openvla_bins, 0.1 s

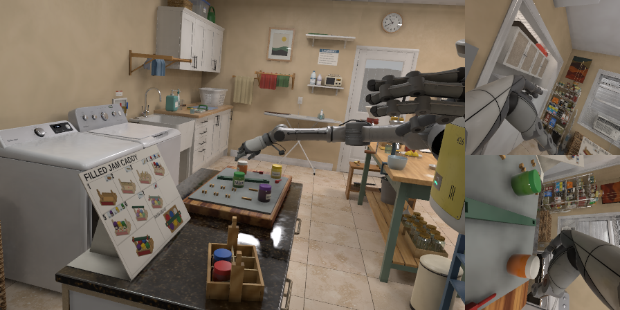R 54 19 1711, -43 52 74, -85 5 -52, 40, tips 12 12 134, 16 89 135, 7 47 80, -11 43 71. L 218 -61 467, -78 14 61, 62 29 73, 104, tips 9 10 133, 25 -112 135, 6 -113 135, -11 -113 131. Base. Camera 1465, 9 -97 -23

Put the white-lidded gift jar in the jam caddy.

127 132 129 128 128 128 85 128 128 128 128 128 128 128 128 128 128 128 128 128 128 128 128 128 128 255 128 128 128 128 128 128 128 128 128 128 128 128 128 128 128
